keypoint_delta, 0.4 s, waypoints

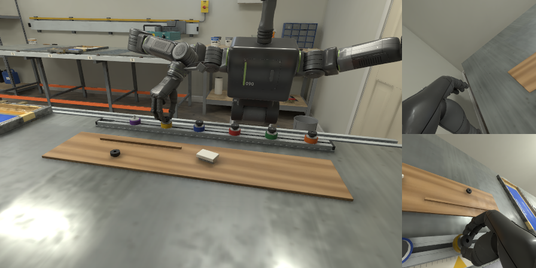R -116 289 754, 0 100 0, -71 0 -70, 18, tips 14 30 124, 24 63 125, 7 63 125, -10 43 56, -22 42 51. L 562 4 580, 0 100 0, 20 0 98, 96, tips 15 12 123, 21 -106 124, 4 -106 125, -13 -107 122, -28 -104 102. Base. Camera 337, 1 42 91, 100 -2 0

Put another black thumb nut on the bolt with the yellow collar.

R501501499497500477504500527t503515496i499493498m499492497r500500500l501499500 L500500500 B500500500
